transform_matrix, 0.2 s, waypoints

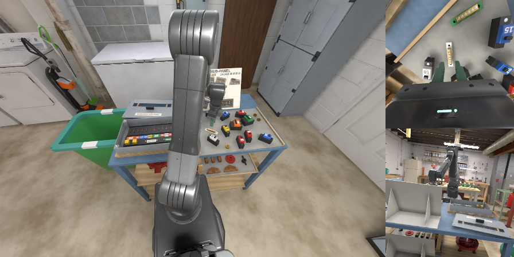R 446 -241 96, -1 0 -100, 80 -59 -1, 25. Camera -91 -15 667, 66 -12 -74, -18 -98 0
matrix: 0.593 0.805 -0.008 0.446 0.805 -0.593 -0.002 -0.241 -0.006 -0.005 -1.000 0.096; gripper: 0.025

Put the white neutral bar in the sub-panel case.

matrix: 0.593 0.805 -0.008 0.446 0.805 -0.593 -0.001 -0.242 -0.006 -0.006 -1.000 0.081
